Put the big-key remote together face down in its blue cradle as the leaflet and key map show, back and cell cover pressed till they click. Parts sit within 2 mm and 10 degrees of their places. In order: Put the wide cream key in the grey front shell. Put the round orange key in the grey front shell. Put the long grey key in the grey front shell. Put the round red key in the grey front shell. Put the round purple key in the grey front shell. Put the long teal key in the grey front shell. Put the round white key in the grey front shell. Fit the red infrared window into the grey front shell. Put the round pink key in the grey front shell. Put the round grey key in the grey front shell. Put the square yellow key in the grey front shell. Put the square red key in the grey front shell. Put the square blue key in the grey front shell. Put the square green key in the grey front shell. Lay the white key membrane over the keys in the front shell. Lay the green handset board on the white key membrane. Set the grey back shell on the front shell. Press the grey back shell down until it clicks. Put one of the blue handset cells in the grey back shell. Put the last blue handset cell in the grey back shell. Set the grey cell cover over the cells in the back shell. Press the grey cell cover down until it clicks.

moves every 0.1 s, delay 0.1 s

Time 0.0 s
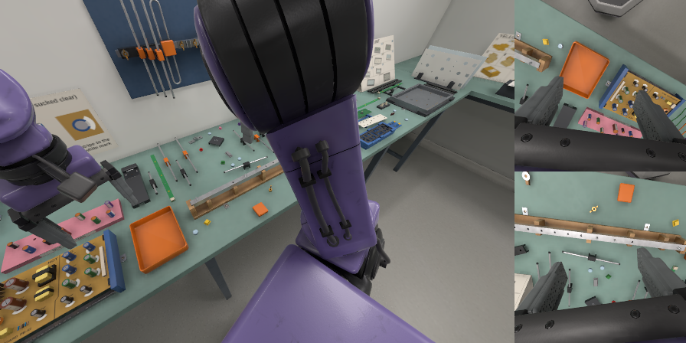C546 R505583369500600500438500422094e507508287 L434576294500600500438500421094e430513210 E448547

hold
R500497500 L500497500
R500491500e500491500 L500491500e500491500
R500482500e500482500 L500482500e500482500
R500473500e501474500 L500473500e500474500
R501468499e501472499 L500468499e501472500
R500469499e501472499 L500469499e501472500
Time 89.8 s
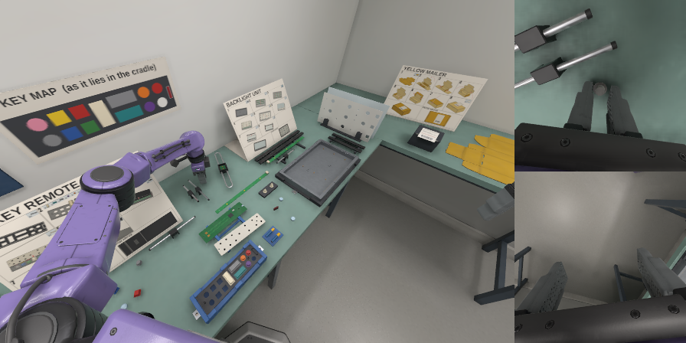C546 R638589300500600500403500525094e634554219 L442663395500600500478500597021e420583318 E514546

hold
hold
L500499500500500500497
L500499500500500500505
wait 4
L500492500
L500482500
L500469500
L501462497e487484495
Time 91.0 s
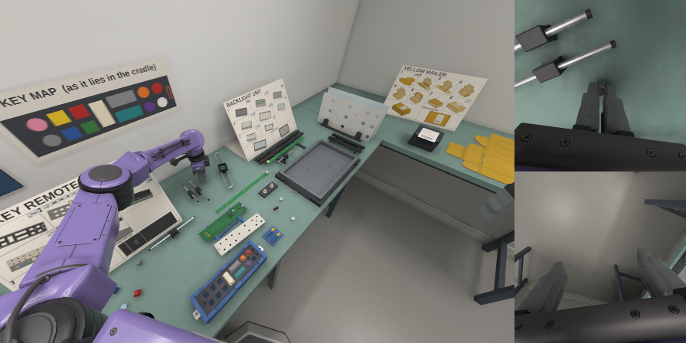C546 R638589300500600500403500525094e634554219 L442661395500600500478500597010e420582318 E514546

L509465486
L518472472499501500500
L528478458499502500500
L534479448499503500500
L539478442499504499500e473484483
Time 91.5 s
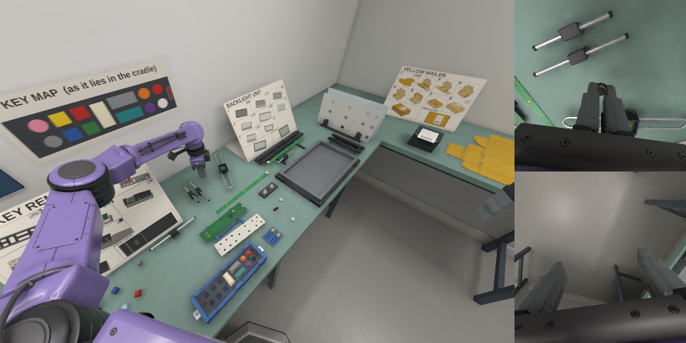C546 R638590300500600500403500525094e634555219 L447649388499600500478500598010e411575314 E514546

L540479440499505499500e478487485
L541483439499505499500e483492488
L541488439499505500500
L542494438499505500500
L542498438499505500500
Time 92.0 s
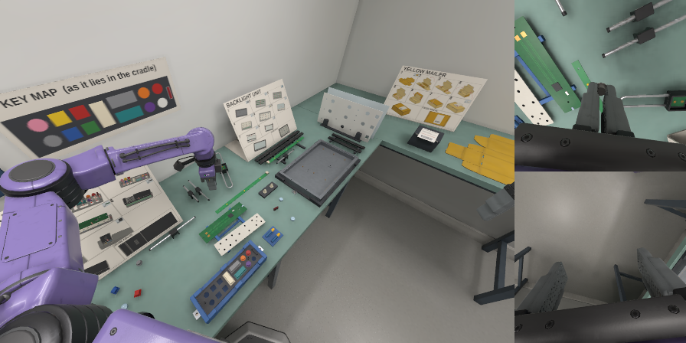C546 R638590300500600500403500525094e634555219 L463640364500600501485499599010e402570309 E514546

L542501437499505500500e505496503
L543502437499505500500e508498506
L542508437499505500500
L542513439499505499500
L541519440499505499500
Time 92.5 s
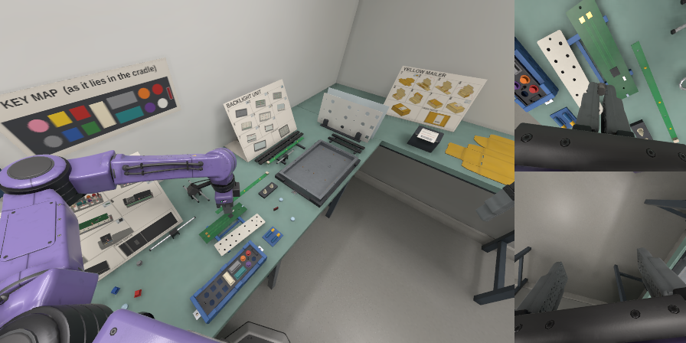C546 R638590300500600500403500525094e634555219 L479640341500600501491499600010e404568310 E514546

L540522442499505499500e532505518
L537522446e535507518
L533520451500503500500e535507517
L526516461e531506513
L519512470e524505510
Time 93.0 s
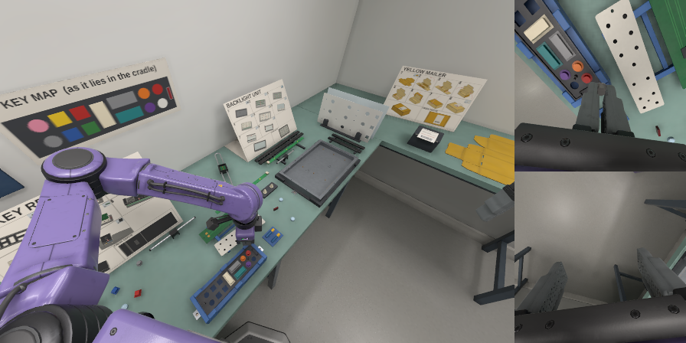C546 R638590300500600500403500525094e634555219 L496649315500600500498500600010e416569317 E514546

L511508482
hold
hold
hold
hold
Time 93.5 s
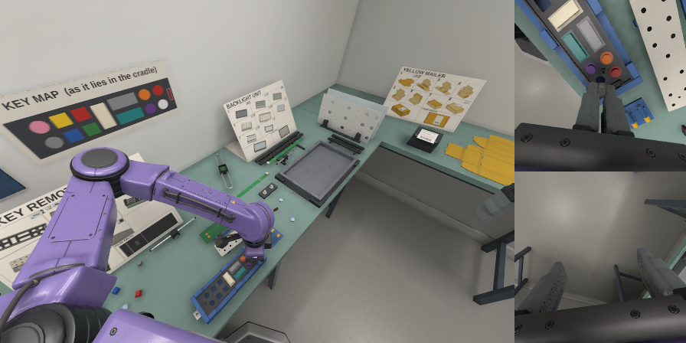C546 R638591300500600500403500525094e634555219 L502653307500600500499500600010e423572319 E514546

hold
L501504500500501500500
L501509500
L501513499
L501513500
L501510500
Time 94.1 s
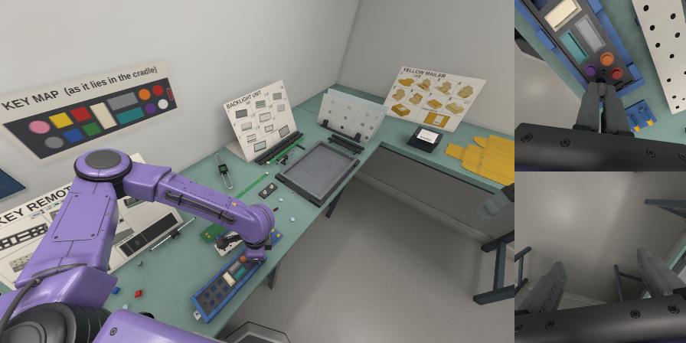C546 R638591300500600500403500525094e634555219 L502656307500600500499500600010e424573320 E514546

L500508500
L500505500
L500504500
hold
hold
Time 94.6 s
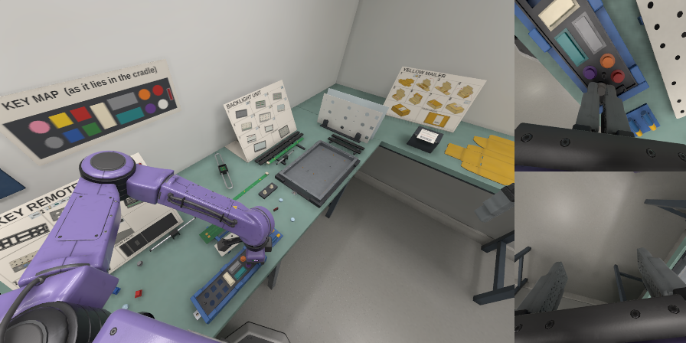C546 R638591300500600500403500525094e634555219 L502659307500600500499500600010e425574320 E514546

L500501500
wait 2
L500501500500500500510
L500501500500500500505
L500500500
hold
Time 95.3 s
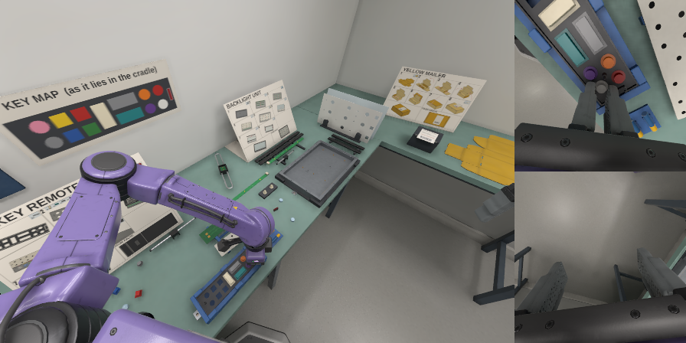C546 R638591300500600500403500525094e634555219 L502659307500600500499500600015e425575320 E514546

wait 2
L500494500
L500487500
L500478500e495492498
L501474503500502500500e494490498
L507477516499508500500
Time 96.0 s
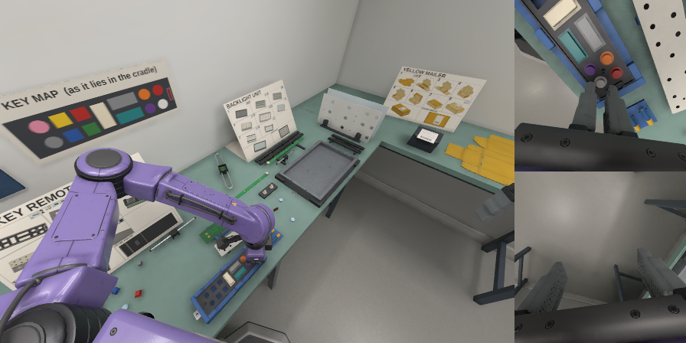C546 R638590300500600500403500525094e634555219 L502654307500600500499500600015e424572320 E514546

L515482534499517500517
L524488553500529500500e516503505
L529490566500540500500e524510507
L532496572500548500500e530516508
L532504573500551500500e535522506
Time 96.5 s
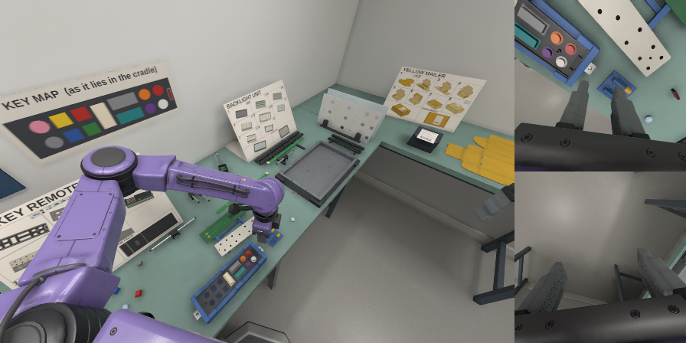C546 R638591300500600500403500525094e634556219 L510648324500600499534501594032e428572321 E514546

L530511568500547500500e539524505
L527513561501539499500e539524503
L521513549501529499500e534521501
L516510537501519499500
L509507522501511500500
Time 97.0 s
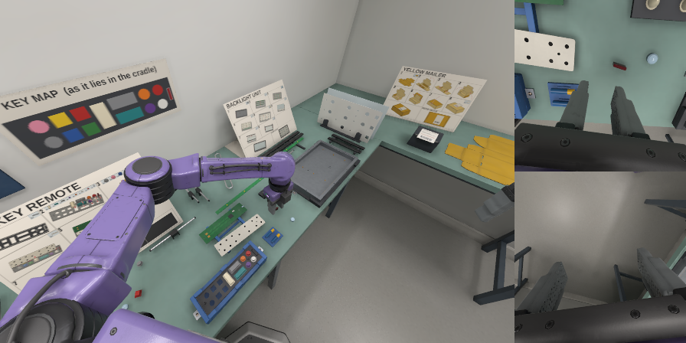C546 R638591300500600500403500525094e634555219 L521651348499600498578501562032e443580322 E514546

hold
hold
hold
hold
L499509505501501499500
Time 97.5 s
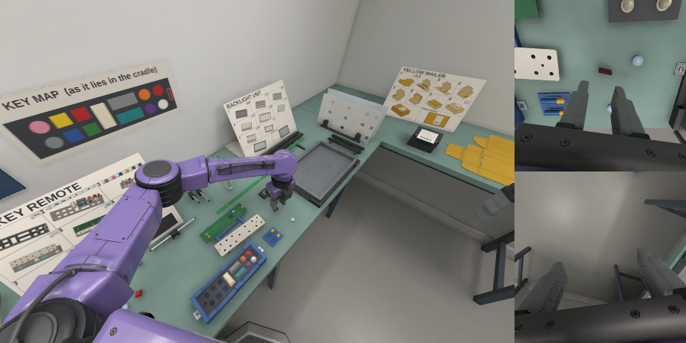C546 R638591300500600500403500525094e634555219 L523653354499600499584501554032e448583322 E514546

L498518510501503499500
L497527511501504499500
L498529509
L498525505500502500500
L499518502
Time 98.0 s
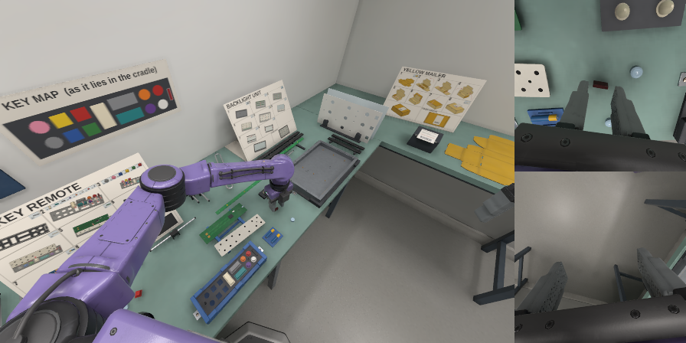C546 R638591300500600500403500525094e634555219 L523661357500600500586500551032e449586322 E514546

hold
hold
L500501500
hold
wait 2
L500499500500500500485
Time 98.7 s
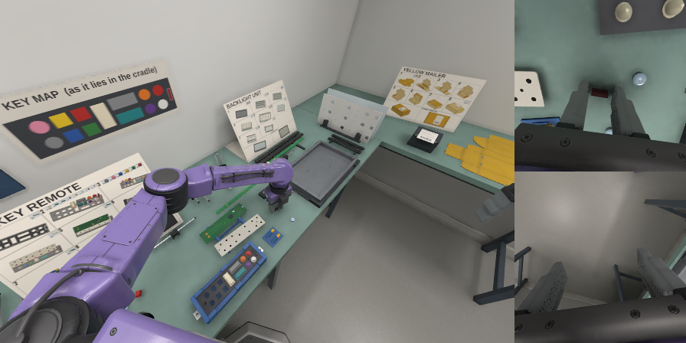C546 R638591300500600500403500525094e634555219 L523665357500600500586500550032e450588321 E514546

hold
hold
L500500500
hold
L500500500500500500495
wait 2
L500491500e497499500
L500482500e496496501
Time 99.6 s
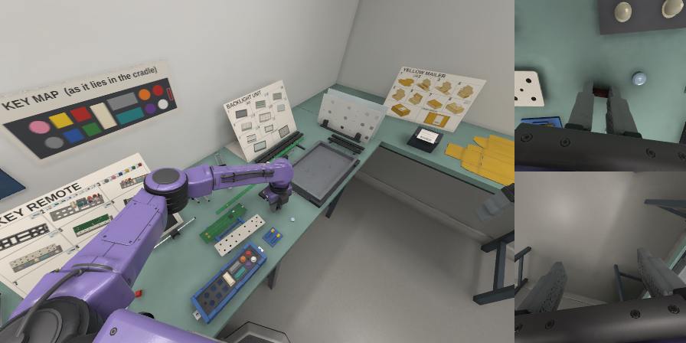C546 R638591300500600500403500525094e634555219 L523665358500600500586500550021e450588321 E514546

L500469500
L501462498500498500500
L506464492500488500500
L512472484500476500500
L517479479500462500500e507482501
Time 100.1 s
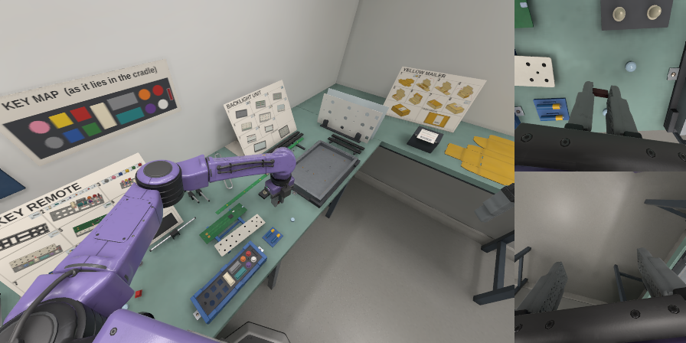C546 R638591300500600500403500525094e634555219 L524652356500600500583500556021e448583322 E514546

L519481477500454500500e512482501
L520482477500449500500e512481500
L519482478500448500500e514479499
L518483478500447500500e513477498
L518483478499448500500e514477497
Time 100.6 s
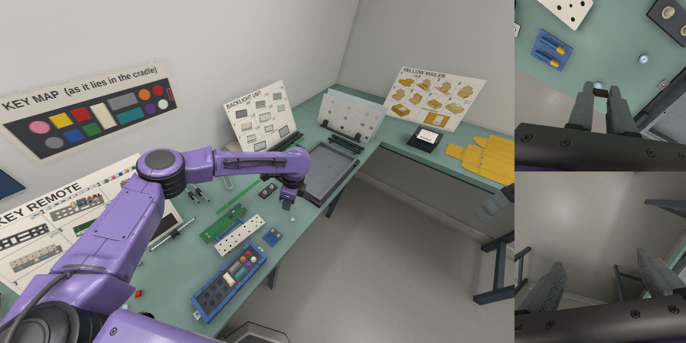C546 R638591300500600500403500525094e634555219 L532644347500600501530499595021e452575322 E514546

L518483478499451500500e514477496
L517484479499456500500e516479496
L515485482500464500500
L513488485500473500500
L508492490500484500500
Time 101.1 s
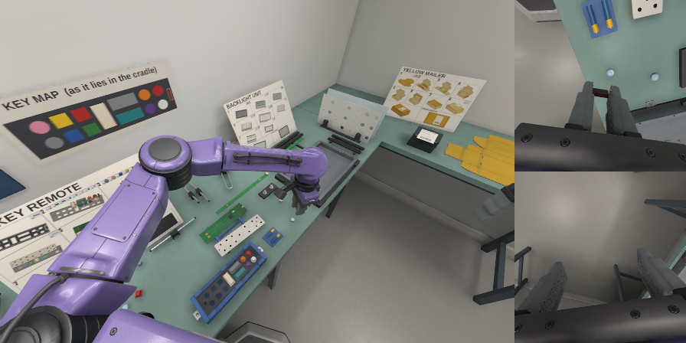C546 R638591300500600500403500525094e634555219 L539638339499600500466500594021e458566321 E514546

hold
hold
hold
hold
hold
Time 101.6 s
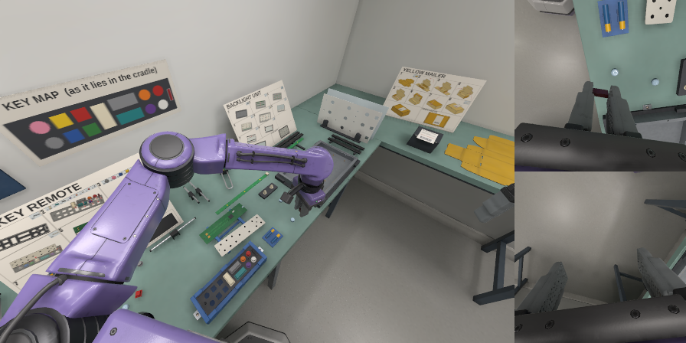C546 R638591300500600500403500525094e634555219 L540636337499600500457500590021e460563320 E514546

B498500504
B491500516
B481499535
R497498499 B471499553
R495497498 L496498498501499499500 B464498564
R495497499 L496498498 B461498569
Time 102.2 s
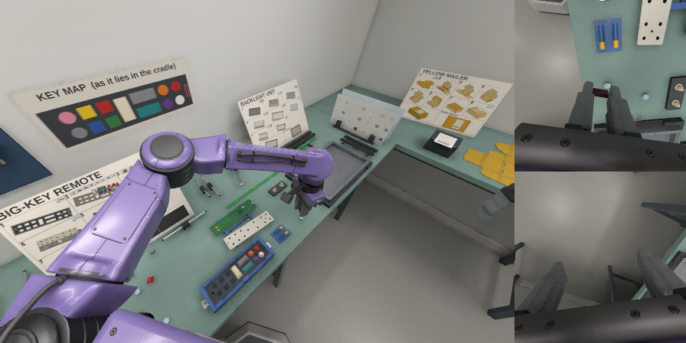C546 R637592300499600500403499525094e633555218 L540637336499600500457500590021e459563319 E514546

B461497571
L500500500500500500500 B464498565
B470498553
R502501500 B479499536
L502500501 B489500519
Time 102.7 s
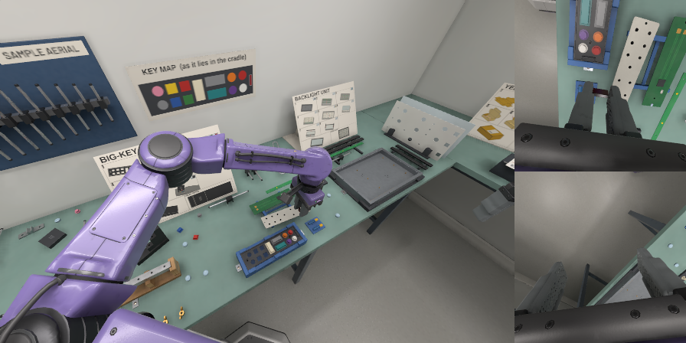C546 R637591301500600500403500525094e634555220 L540636337500600500457500590021e460563320 E514546

R503501500 L502501501
L504501501
hold
L500500500
hold
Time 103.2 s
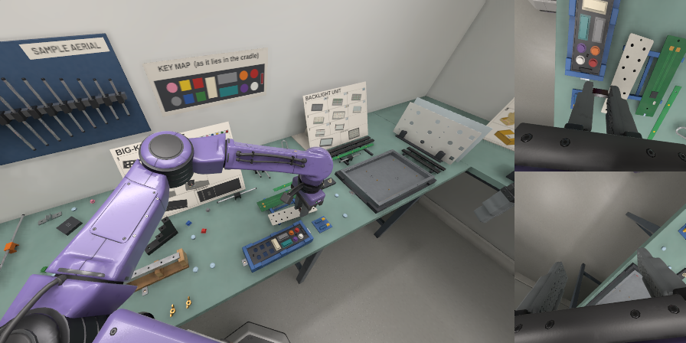C546 R638591300499600500403500525094e633555219 L540636336500600500457500590021e459563320 E514546

hold
L500500500
hold
hold
hold
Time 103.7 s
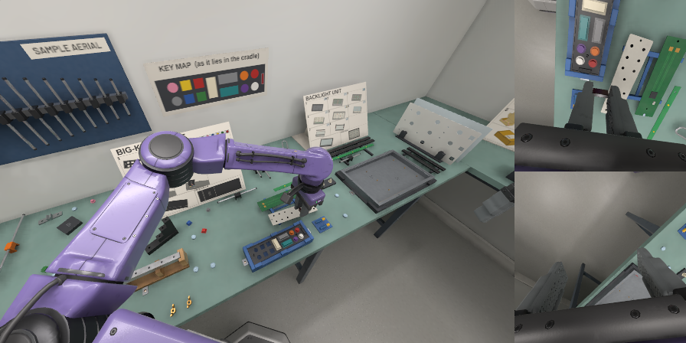C546 R638591300500600500403500525094e634555219 L540636337500600500457500590021e460563320 E514546

hold
L502509497
L506519494
L510534489
L513541487e514524499
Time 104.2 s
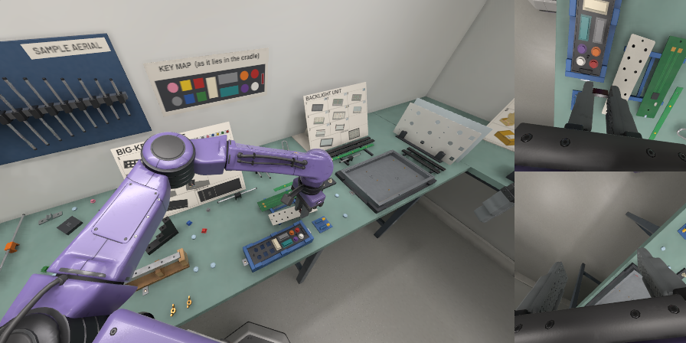C546 R638591301500600500403500525094e634555219 L541637336500600500457500590021e461564320 E514546

L512540487e515525499
L509533489e511519498
L506520493
hold
hold
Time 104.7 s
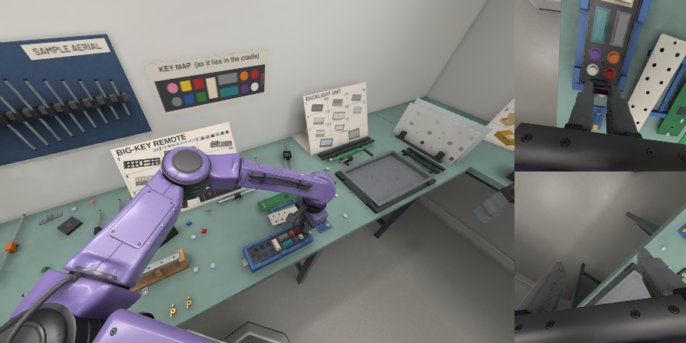C546 R638591300500600500403500525094e634555219 L545653331500600500457500590021e467571319 E514546

hold
hold
L499501501504501502500
L499503501507501503500
L500504501508501504500
L500505500507500504500
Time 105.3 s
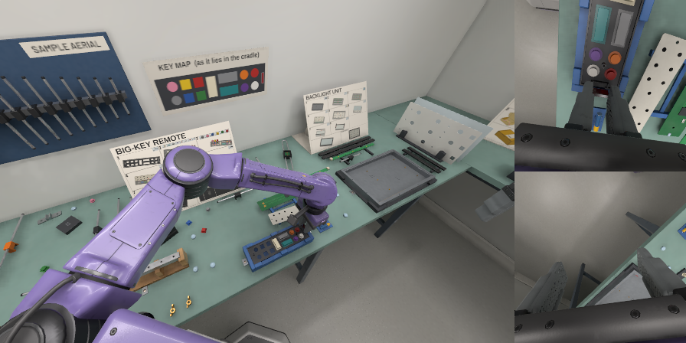C546 R638590300500600500403500525094e634555219 L545653331498600504457496590021e468570319 E514546

L500505501509500505500
L500505501512500505500
L500505501510500504500
L500505500506500503500
L499504500
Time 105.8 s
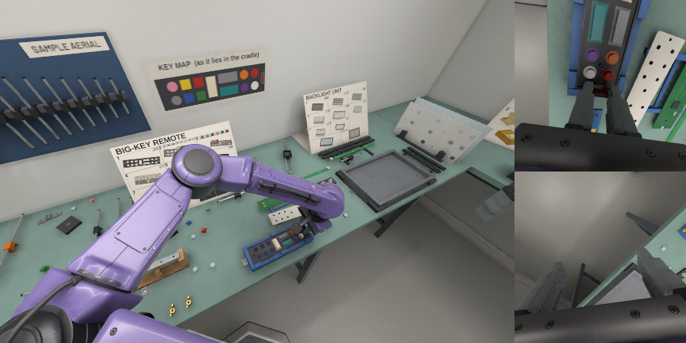C546 R638590300500600500403500525094e634555219 L546656331492598517458481589021e473568316 E514546

L498502499
L499501497e498502501
L500501496499500499500
L501502497494500496500
L500503499488500494500
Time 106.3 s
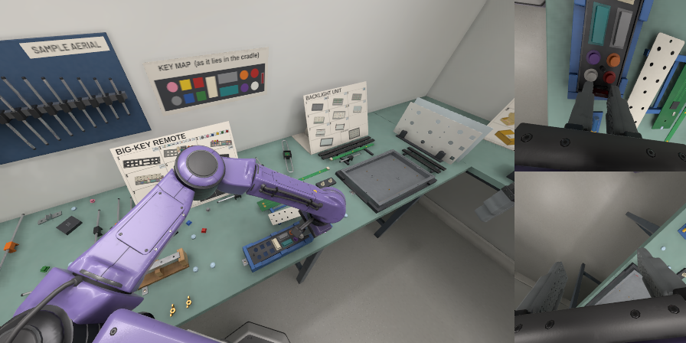C546 R638591300500600500403500525094e634555219 L545657331491598519458479588021e474569316 E514546

L500503502484500492500
L499503502485500493500
L499502502490500495500
hold
hold
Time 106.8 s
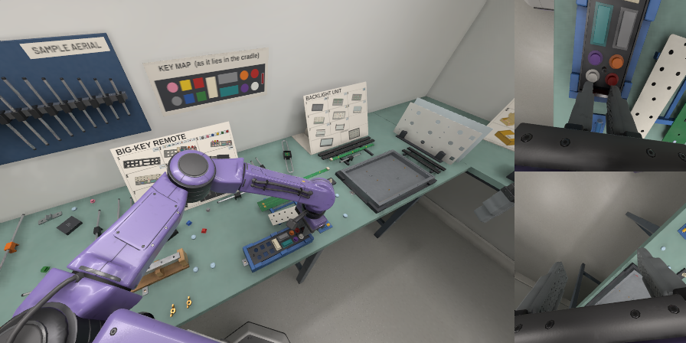C546 R638591300500600500403500525094e634555219 L545659331499600501457499590021e468574319 E514546

hold
hold
hold
L500500500500500500510
L500500499500500500504
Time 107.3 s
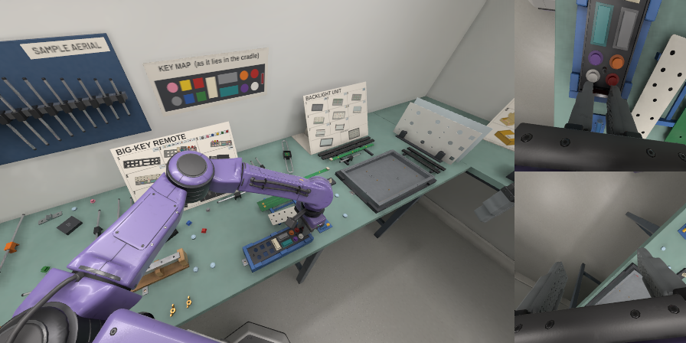C546 R638591300500600500403500525094e634555219 L545659331500600500457500590021e467574319 E514546

hold
hold
hold
hold
L500494500
L500487500
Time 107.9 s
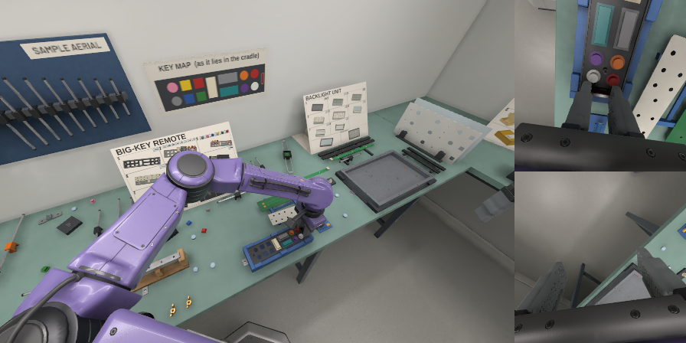C546 R638591300500600500403500525094e634555219 L545659331500600500457500590025e467574319 E514546

L500478500e495490501
L497473499e491488502
L482476497500498499500
L464481494500496499497
L444485491500493498500e442479508
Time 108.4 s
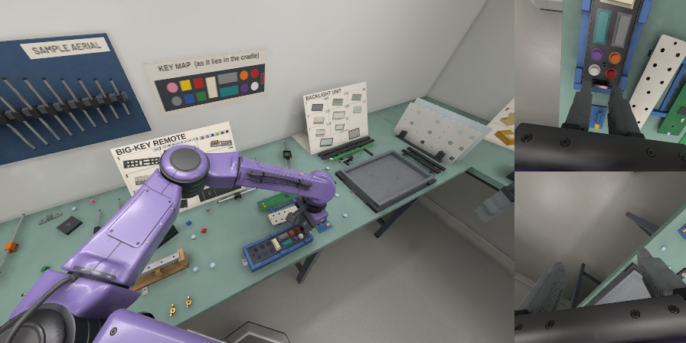C546 R638591300500600500403500525094e634555219 L545652331500600500457500590025e464570320 E514546

L431485489501491498500e430477504
L423484489501489498500e422478498
L421485489501488498500e418479490
L421486491501486497500e416485482
L421488492502485497500e416492474
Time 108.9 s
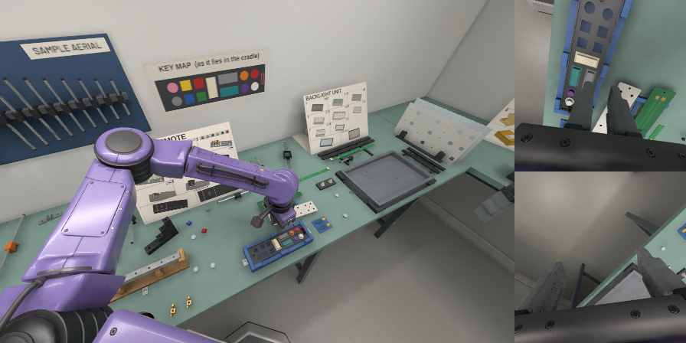C546 R638591300499600500403500525094e634555219 L517644327504600502446500584022e436561321 E514546

L420489494502484497500e415498465
L419490496503483498500e416505456
L419490499503482498500e420512447
L420491500503481498500e423522437
L420490502504481497500
